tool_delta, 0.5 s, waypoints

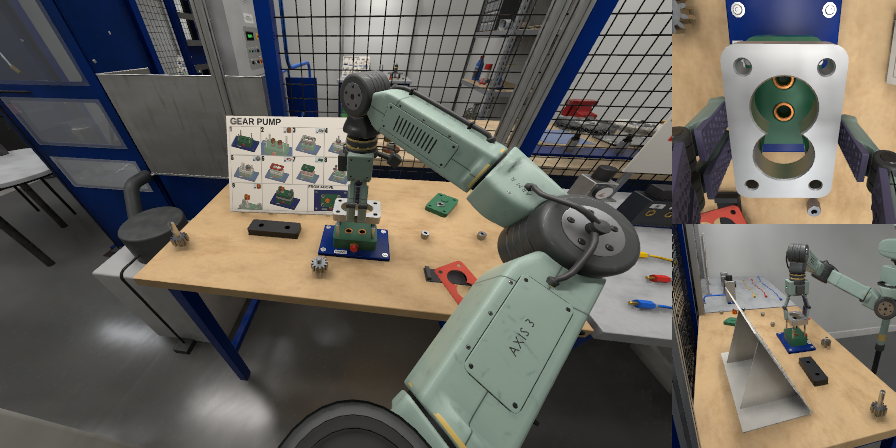R 52 319 461, 0 100 0, 13 0 99, 74. Base. Camera 1296, 0 63 78, 100 0 0

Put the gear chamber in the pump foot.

R501500510500500500490
